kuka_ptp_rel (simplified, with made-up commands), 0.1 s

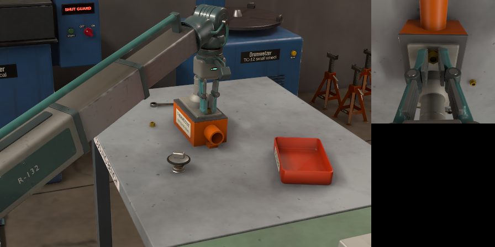R joints -33 105 172 172 0 -105 -61, 703 423 101, 0 0 -100, -100 -7 0, 13. Torso joints 617. Base. Camera 197 -816 635, 31 86 -40, 94 -33 2

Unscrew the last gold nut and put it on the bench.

PTP_REL {A1 0.00, A2 0.00, A3 0.0, A4 0.0, A5 -0.03, A6 0.01, A7 -11.75}
GRIP(0.0)
